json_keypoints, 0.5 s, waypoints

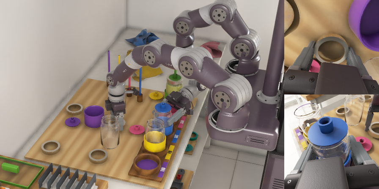R 335 -26 106, 46 82 -34, 87 -49 0, 75. L 533 -24 35, 0 -1 -100, 58 -81 1, 72. Base. Camera -24 1515 1211, 24 -81 -53, -96 -29 2
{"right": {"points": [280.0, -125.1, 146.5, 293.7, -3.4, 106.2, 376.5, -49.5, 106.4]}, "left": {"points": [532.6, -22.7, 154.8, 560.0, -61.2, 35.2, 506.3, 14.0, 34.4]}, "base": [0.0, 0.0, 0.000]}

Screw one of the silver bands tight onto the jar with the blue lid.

{"right": {"points": [279.5, -124.8, 145.6, 297.8, -5.7, 105.1, 371.3, -46.6, 105.2]}, "left": {"points": [487.0, -22.4, 260.0, 524.6, -38.2, 140.3, 450.0, -9.3, 139.8]}, "base": [-0.1, -0.1, 0.000]}
